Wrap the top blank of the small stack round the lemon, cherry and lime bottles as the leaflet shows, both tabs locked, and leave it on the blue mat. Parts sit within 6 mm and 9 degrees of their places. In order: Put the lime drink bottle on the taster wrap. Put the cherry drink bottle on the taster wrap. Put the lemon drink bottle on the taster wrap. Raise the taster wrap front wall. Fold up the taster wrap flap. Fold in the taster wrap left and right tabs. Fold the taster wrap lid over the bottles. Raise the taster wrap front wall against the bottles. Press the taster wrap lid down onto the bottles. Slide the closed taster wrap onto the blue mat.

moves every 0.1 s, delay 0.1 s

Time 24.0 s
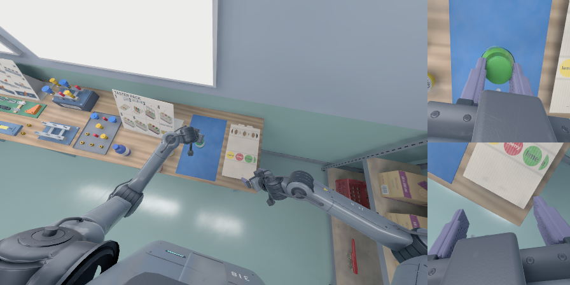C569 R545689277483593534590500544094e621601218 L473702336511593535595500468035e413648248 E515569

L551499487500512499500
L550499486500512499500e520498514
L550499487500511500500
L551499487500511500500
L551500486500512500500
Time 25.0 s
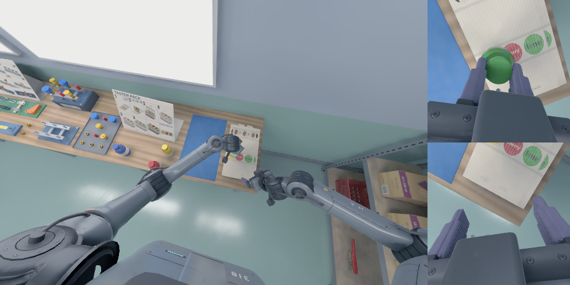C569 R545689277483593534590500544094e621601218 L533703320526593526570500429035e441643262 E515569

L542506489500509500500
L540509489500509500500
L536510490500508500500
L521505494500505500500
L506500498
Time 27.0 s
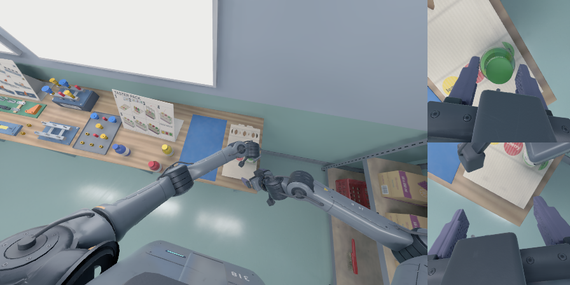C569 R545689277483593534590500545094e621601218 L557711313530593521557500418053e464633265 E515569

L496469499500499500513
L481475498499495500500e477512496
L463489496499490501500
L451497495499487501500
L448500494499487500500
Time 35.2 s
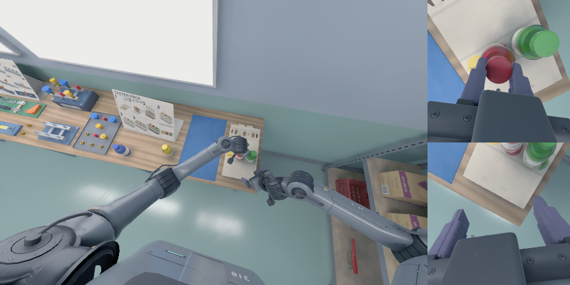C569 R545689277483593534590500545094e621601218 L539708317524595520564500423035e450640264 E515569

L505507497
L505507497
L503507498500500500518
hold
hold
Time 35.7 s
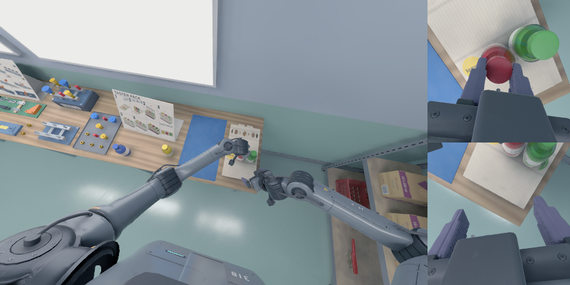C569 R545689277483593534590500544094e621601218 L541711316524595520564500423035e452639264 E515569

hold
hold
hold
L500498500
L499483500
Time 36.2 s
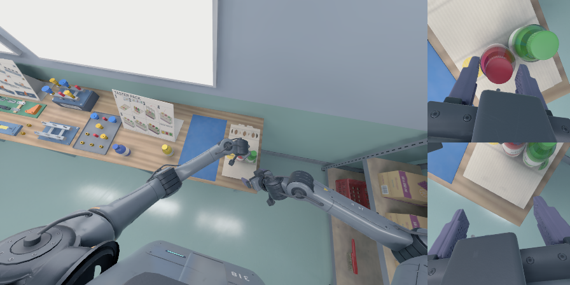C569 R545689277483593534590500545094e621601218 L541711316524595520564500423053e452639264 E515569

L495469500500499500513
L479475502500495500500
L462489502500490500500
L450497502500488500500
L446500503500487500500
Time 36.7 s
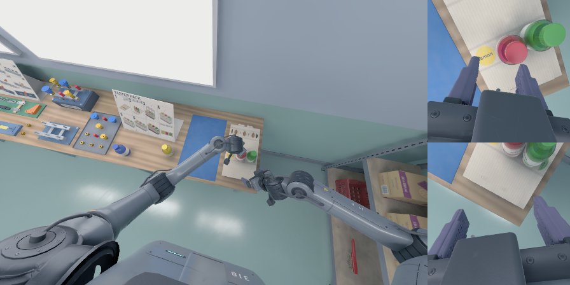C569 R545689277483593534590500545094e621601218 L530701317523595523571500430061e444643259 E515569

L446501503500486500500
L446502503500486500500
L446501503500486500500e468505481
L445501503500486501500
L446501503500486501500
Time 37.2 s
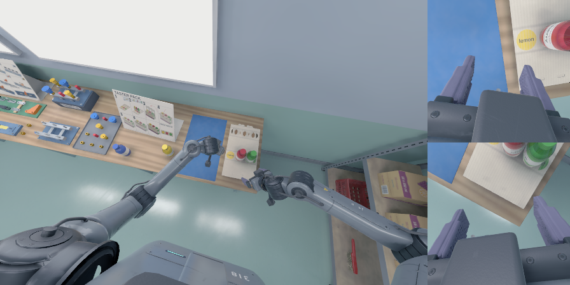C569 R545689277483593534590500545094e621601218 L499701319516595528587500451066e425649248 E515569

L447501503500486500500
L446501503500486500500
L446501503500486500500
L446501502500487500500
L446500502500487501500
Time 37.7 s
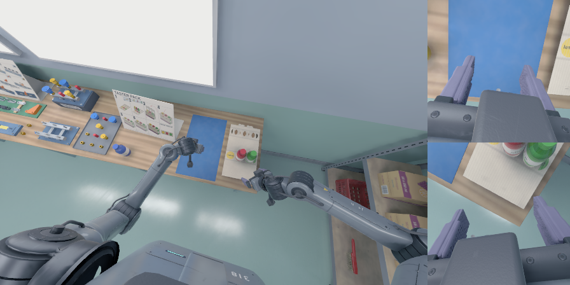C569 R545689277483593534590500545094e621601218 L469701320508595531597500476066e412650235 E515569

L446500503500486501500
L447500503500486500500e488498485
L448501502500486500500e490498487
L448502503500487501500e493499487
L454507502500491500500
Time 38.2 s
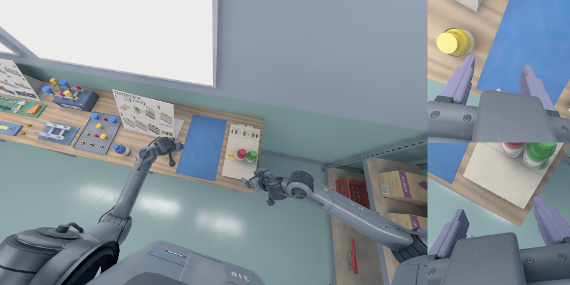C569 R545689278483593534590500545094e621601218 L438702322499595532600500503066e406649224 E515569

L460512502500494500500
L465516502
L470517501
L483511500
L495503500
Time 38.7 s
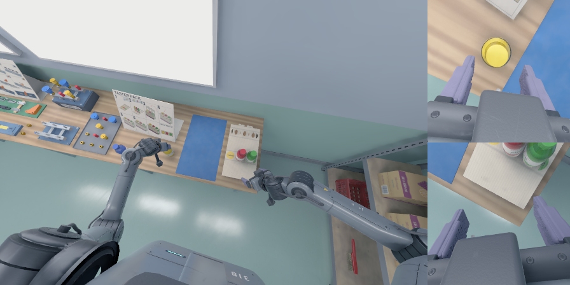C569 R545689277483593534590500545094e621601218 L419709322497595532599500510066e401648221 E515569

hold
hold
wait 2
L501500500
hold
L501500500
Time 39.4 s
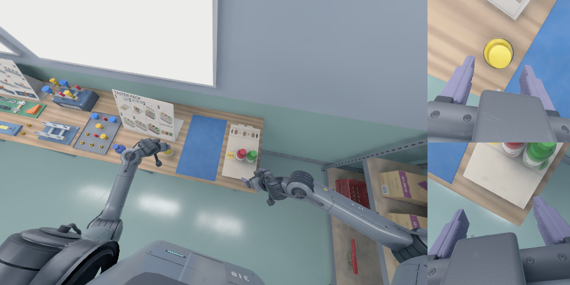C569 R545689277483593534590500545094e621601218 L419709323497595532599500510066e400647221 E515569

hold
L500500500
hold
L500505502
L500513504
L499518506
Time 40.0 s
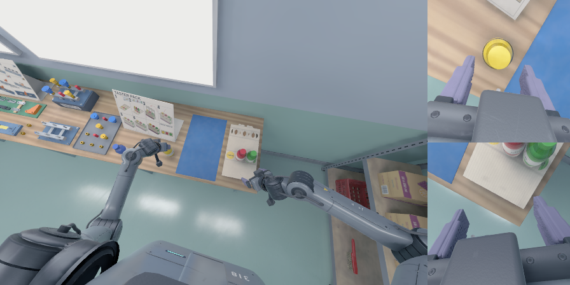C569 R545689277483593534590500545094e621601218 L419711323497595532599500510066e400647221 E515569

L499520507
L499515505
L500507502
hold
hold
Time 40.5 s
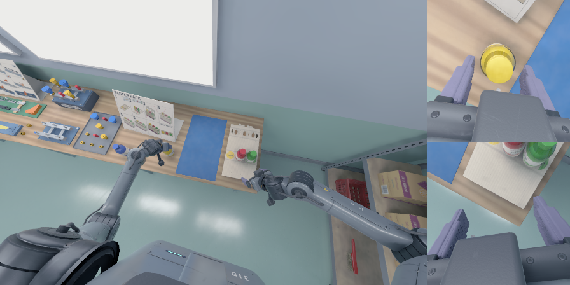C569 R545689277483593534590500545094e621601218 L418719326497595532599500510066e397646225 E515569

L500499500500500500460
L500500500500500500460
L500500500500500500460
L500500500500500500460
L500500500500500500460
L500500500500500500465
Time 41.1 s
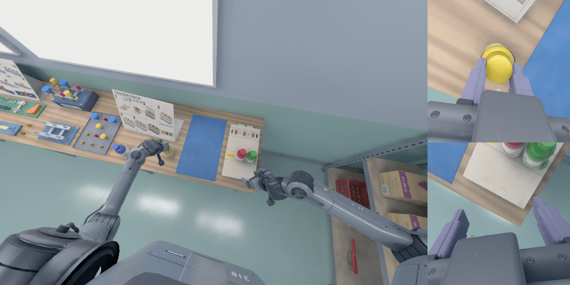C569 R545689277483593534590500545094e621601218 L418718326497595532599500510035e397646225 E515569

hold
hold
L505490500500501500500
L513473499500503500500e507503498
L525465500501506500500
L538468500501509500500
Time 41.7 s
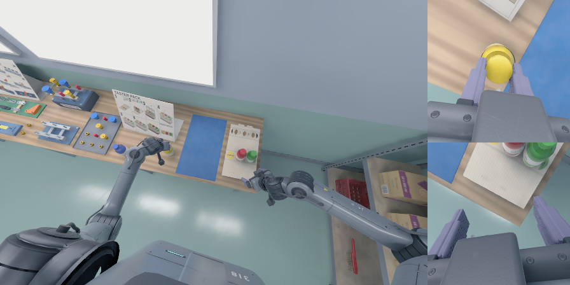C569 R545689277483593534590500545094e621601218 L422711325498595532600500507035e398647225 E515569

L547477499500511500500
L551485499500512500500
L552491499500513499500
L553496498500513499500
L555499498500513500500
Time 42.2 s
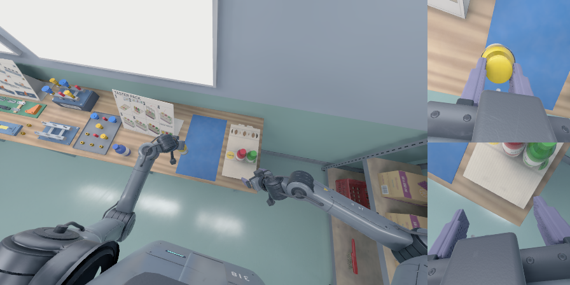C569 R545689277483593534590500545094e621601218 L449702324505595532599500484035e409650228 E515569

L554500498501513500500
L553500498501514499500
L553500497500513500500
L554499497500513500500
L554499498500513499500
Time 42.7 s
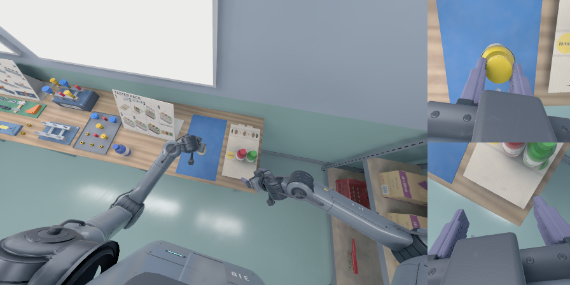C569 R545689277483593534590500544094e621601218 L480702323512595530592501460035e415650239 E515569

L553500497500513499500e523496524
L552501497500513500500
L549503498500512500500
L546506498500511500500
L543508497500511499500
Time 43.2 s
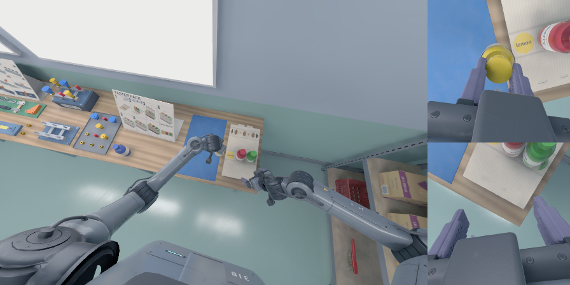C569 R545689277483593534590500544094e621601218 L508704321519595526579500439035e427648252 E515569

L541510498500510499500
L530508499500507500500
L514502499
L502500499500501500500
hold
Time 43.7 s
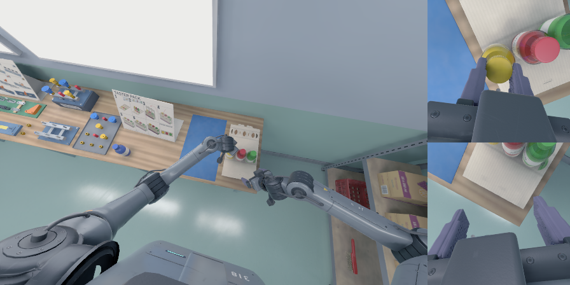C569 R545689277483593534590500544094e621601218 L524708321523595523571500429035e438644259 E515569

hold
L503502500499500500500
L506506499
L506507499499500501500
L502507499499500501518
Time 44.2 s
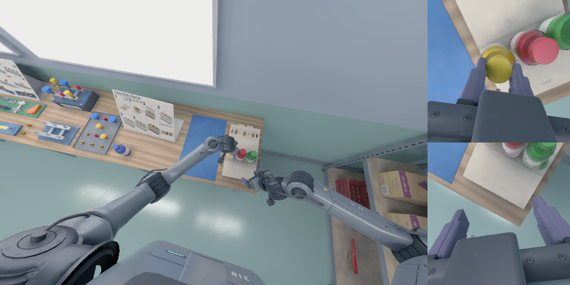C569 R545689277483593534590500544094e621601218 L525710320523595522570500429035e440644260 E515569

L500504500
L500501500
hold
L500498499
L500483499
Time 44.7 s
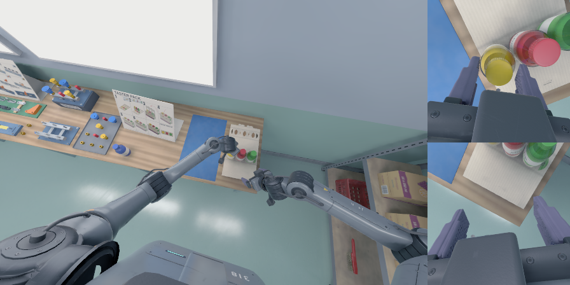C569 R545689277483593534590500545094e621601218 L526711320522595521570500429053e441643261 E515569

L498470498499499499507
L493479492496496495500
L486496486492494491500
L481507482490492489500
L480510481490491489500e492511469
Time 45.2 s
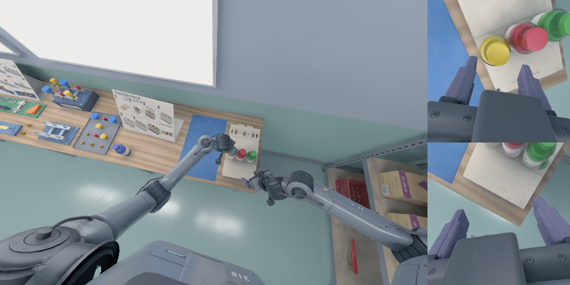C569 R545689277483593534590500545094e621601218 L521703316530594515574487434060e440647252 E515569

L481512481490492489500
L481512481490492488500
L484513481490491488500
L486516481490491488500
L488518482490492488500
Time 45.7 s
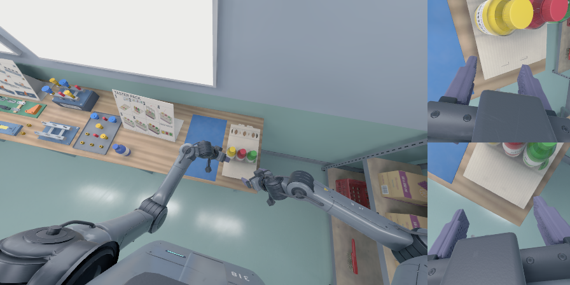C569 R545689277483593534590500545094e621601218 L511710305549587504578458453060e437651235 E515569

L489519482490492488500
L493521482490491488500
L495524482490491488500
L496526483490492488500
L496526484490492488500
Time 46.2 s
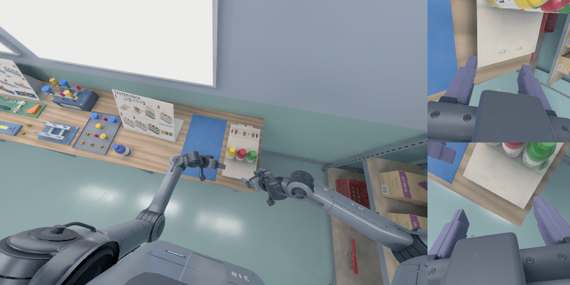C569 R545689277483593534590500545094e621601218 L507722295568573498571433476060e436652226 E515569

L497526483490491488500
L498525483490492489500
L504522487493494492500
L511518493497496496500
L517513494498499498500
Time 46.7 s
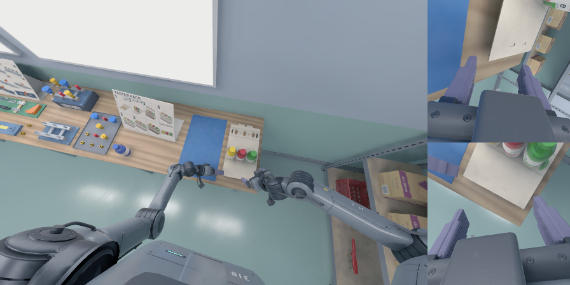C569 R545689278483593534590500545094e621601218 L507736287581558498558419498060e436652229 E515569

L520508495
L520503496
L517499497
L510487500
L504474504
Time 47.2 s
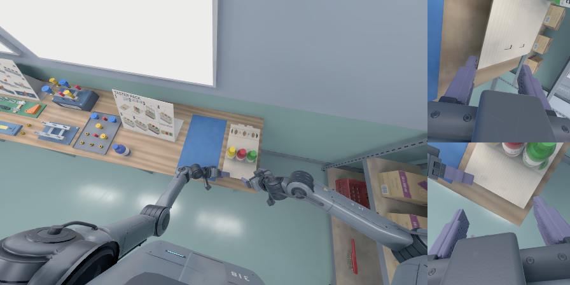C569 R545689277483593534590500545094e621601218 L517738284582557497557418499060e441651231 E515569

L503469507
L503470511
L504472515
L505473519
L506476523e509498511
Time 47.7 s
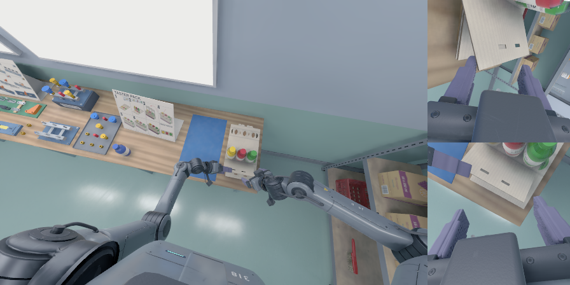C569 R545689277483593534590500545094e621601218 L518722290582558497558418499060e442651226 E515569

L506480525e509497516
L506484526e505497520
L505488525e503497522
L504492522e502496520
L503493518
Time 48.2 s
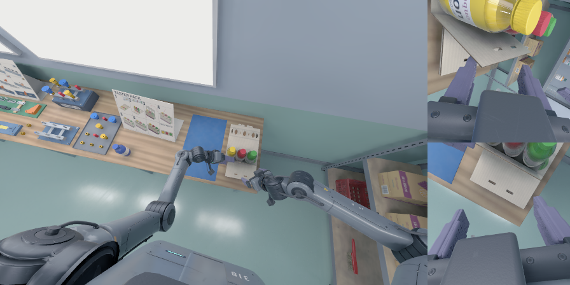C569 R545689277483593534590500544094e621601218 L521713303582557497557418499060e446650235 E515569

L501486510
L497480501e495502494
L486486498e485504494
L474498499500500500480e481503498
L467510502
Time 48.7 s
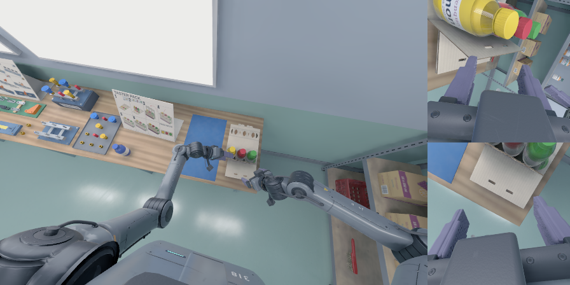C569 R545689277483593534590500545094e621601218 L519706306582557498557418499060e443650238 E515569

L468518503
L479513502500500500500
L493504501
hold
hold
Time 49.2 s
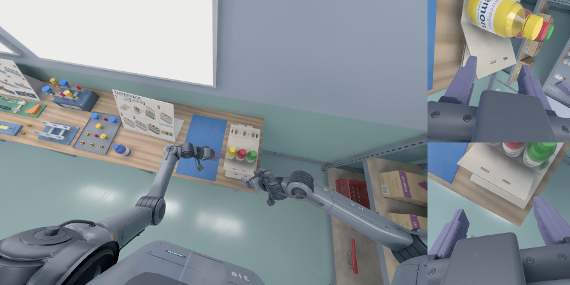C569 R545689277483593534590500545094e621601218 L507711307582557498557418498060e436651240 E515569

hold
hold
hold
B502501499
B509504495
B519509489
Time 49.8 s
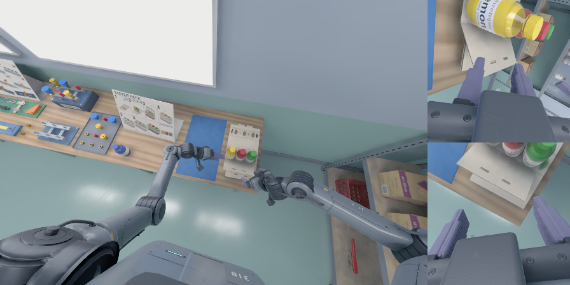C569 R545689277483593534590500545094e621601218 L507711307582557498557418499040e436651239 E515569

B529515484
B537520480
B545523476
B551525472
B555527470
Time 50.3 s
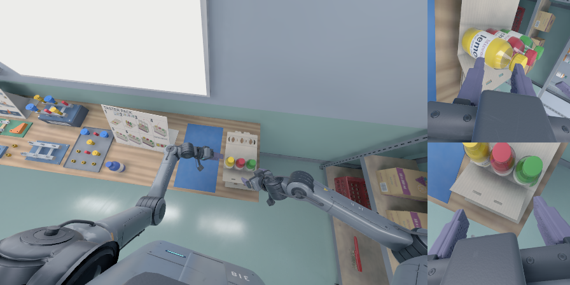C569 R545689277483593534590500545094e621601216 L507711307582557498557418499040e436651236 E515569

B556528469
B557528469
B556527469
B553526471
B548524474
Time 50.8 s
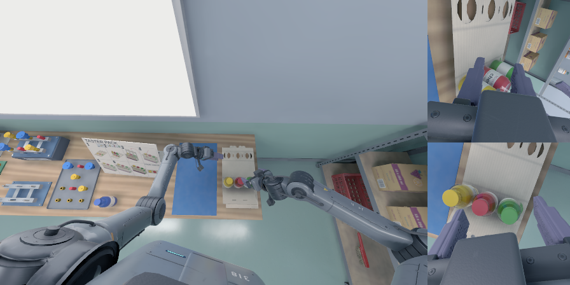C569 R545689278483593534590500544094e621601216 L507711307582557498557418498040e436651236 E515569

B542521477
B534517481
B525513486
B515508491
hold
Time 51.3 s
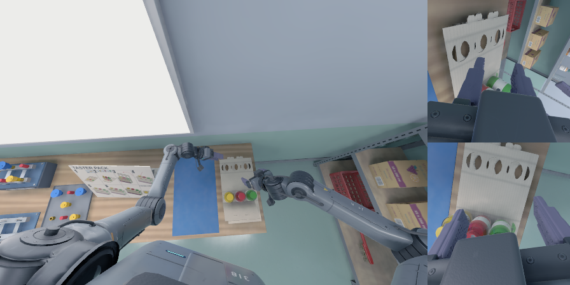C569 R545689278483593534590500545094e621601217 L507711307582557498557418498040e436651238 E515569

hold
hold
hold
hold
hold
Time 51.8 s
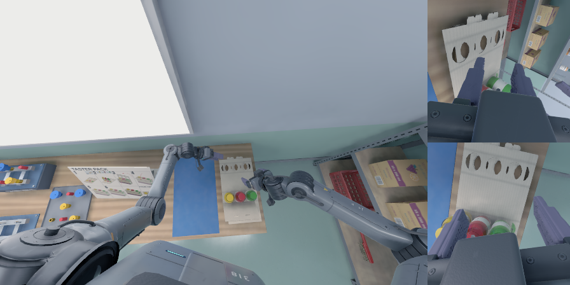C569 R545689278483593534590500545094e621601218 L507711307582557498557418498040e436651239 E515569

hold
L493522502500493500500
L487544503500487500500
L484552501500485500500
L486549505500485500500
L495539505500488501500
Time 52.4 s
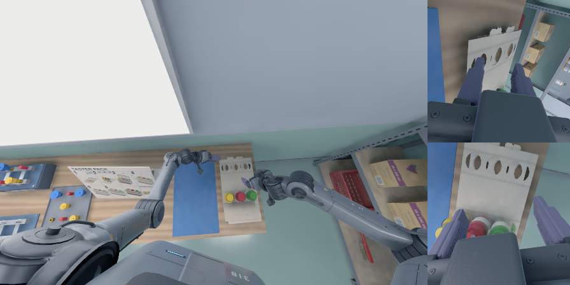C569 R545689277483593534590500545094e621601218 L502726308582557510556418507040e435651237 E515569

L505528504501493501500
L515517504
L519509505500499501500
L520504505
L518501503500500500500
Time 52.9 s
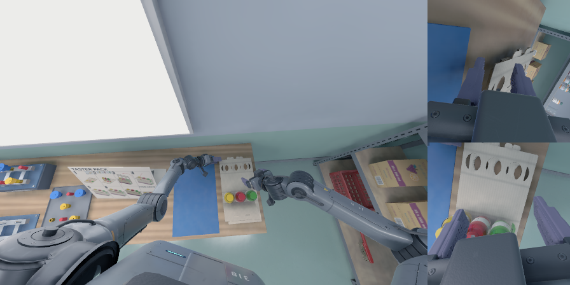C569 R545689277483593534590500544094e621601218 L505740310580557520555418514040e438650243 E515569

L511493500505504498500
L504484499510509496500
L500482497512510495500
L500480497512509494500
L500480495512508493500
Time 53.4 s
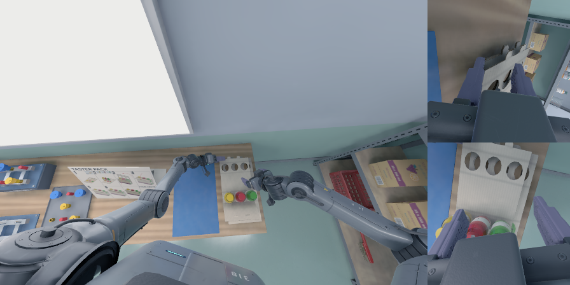C569 R545689277483593534590500545094e621601218 L511735311584551518552415498040e438649246 E515569

L500480495512507492500
L499481495512505490500
L499481494513504489484
L500482493512505489500
L500483493512505489500
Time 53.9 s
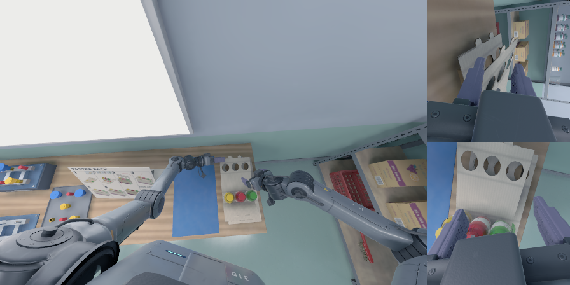C569 R545689278483593534590500545094e621601218 L511725308592534518538411474040e434650246 E515569

L501482493512506488500
L501484491511506489500e498483544
L498486494510505491500e499485535
L496488494510505492500e497492518
L498488492512505494500e491501499
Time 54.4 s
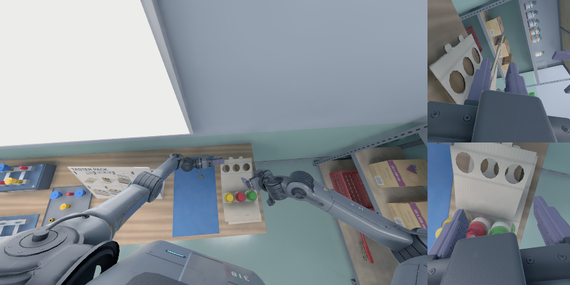C569 R545689278483593534590500544094e621601218 L511716304599509512514415449024e432644262 E515569

L500486490514504496500e485507485
L500490492511502497500e488507485
L500496496e495503493
Le500500498
L501499500500500500476
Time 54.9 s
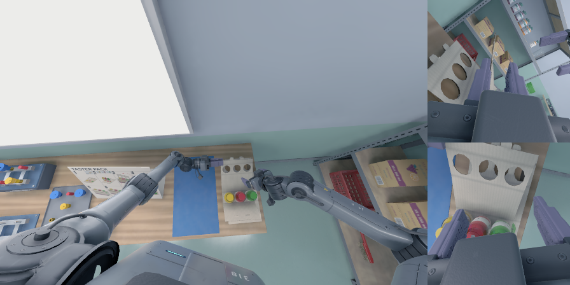C569 R545689277483593534590500545094e621601218 L510710300600500508505426433024e427645259 E515569

hold
hold
hold
hold
L500500500
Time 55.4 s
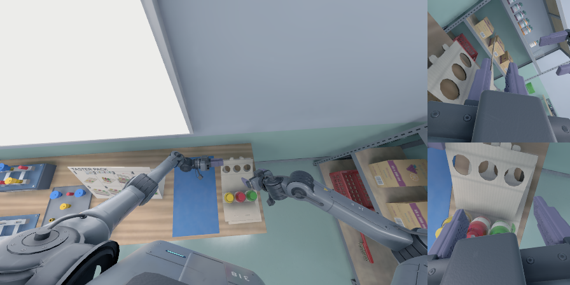C569 R545689277483593534590500545094e621601218 L511710300600500508505426433017e427645258 E515569

hold
hold
R500500500500500500460
R497499499502503500500 L501498497505500500500
R493498498504506501500 L501495494512500501500
R491498496505508502500 L501493492516500502500
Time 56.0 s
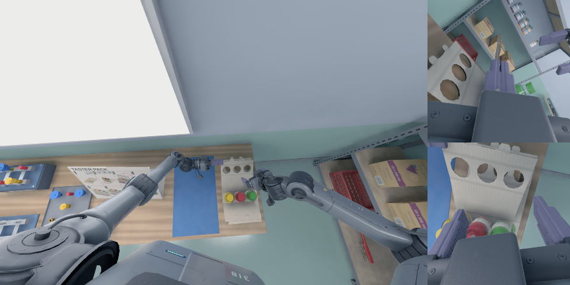C569 R545689278484592535590499543094e621602218 L511710300600500507505428431001e427646257 E515569

R491498497505508502500 L500493491518500502500
R490498497506508501500 L500494491518500501500
R490497498506508501500 L500495491517500501500
R490497498506508502500 L501495490517499501500
R490498498506509502500 L501495490517499501500
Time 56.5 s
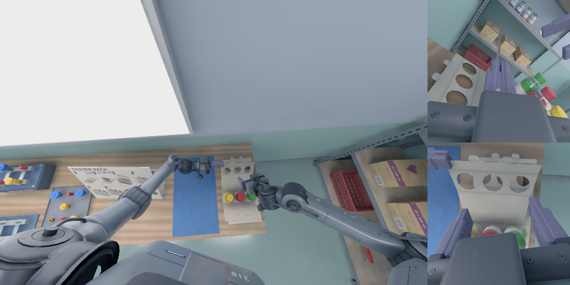C569 R539687276488588547596499528074e620606214 L511706296600500507506454411001e421649245 E515569

R491498497505508502500 L501495490517500501500
R491498498505507501500 L501495490518500501500
R492499500505507501500 L501495490518499501500
R493500501505506501500 L501495490517499501500
R496501503504505501500 L501495491517500502500
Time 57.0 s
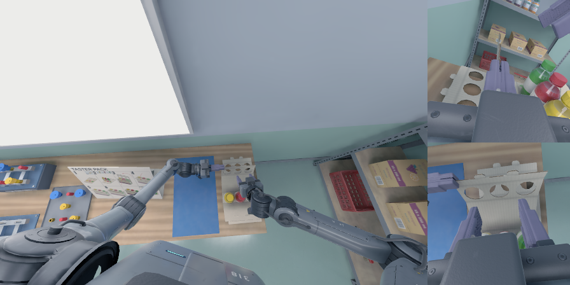C569 R534687275493582556599500513054e617611213 L511703290600500507507486401001e416651237 E515569

R497503506502504501500 L501495491518500502500
R497506509501502500500 L501496491518500501500
R498507511 L501497491517500501500
R500505508 L501496491517499501500
L501497491518499501500
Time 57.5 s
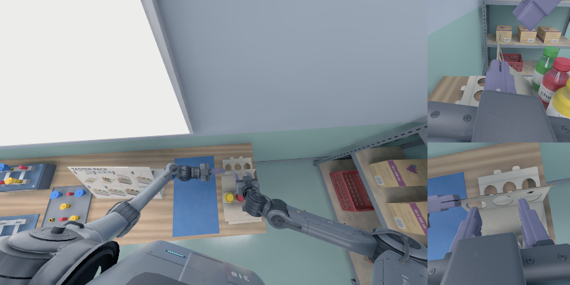C569 R532689279496580560600500507054e614614216 L512701285600500507507519402001e411650232 E515569

L501498491518500502500
L501498491518500502500e496499491
L501498490517499501500
L501498490517499501500
L501499493512500501500
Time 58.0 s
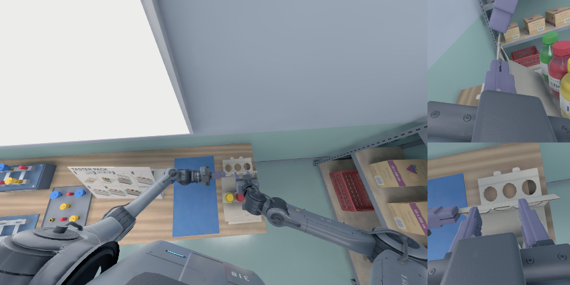C569 R533690279496580560600500508054e614614216 L512699280600500507507551414001e408650227 E515569

L500500498505500501500
hold
hold
hold
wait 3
R499507505e497501506 L499500501
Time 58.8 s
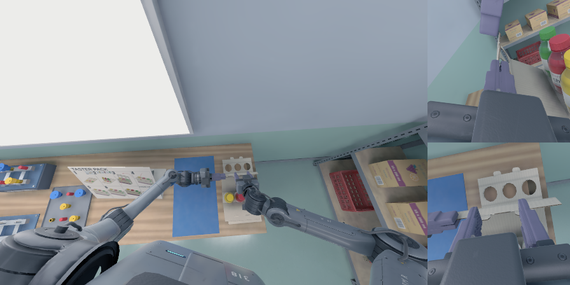C569 R533690279496580560600500508054e614614216 L512699278600500507506560420001e406650227 E515569

R498514509
R498513508
R499511502
R501512495
R501512488
